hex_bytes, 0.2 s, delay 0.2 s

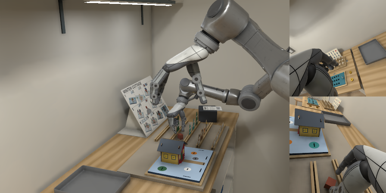R 163 601 1454, 15 96 -21, -87 3 -48, 18, tips 15 27 134, 16 75 135, 7 47 80, -11 44 71. L 85 216 741, 0 100 0, 99 0 -13, 104, tips 9 10 133, 25 -112 135, 6 -113 135, -11 -113 131. Base. Camera 1465, -1 27 96, 100 3 0

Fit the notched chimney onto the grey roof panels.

8007F88417FD80380ED27800800800800800800800800800800800800800800800800800800000800800800800800800800800800800800800800800800
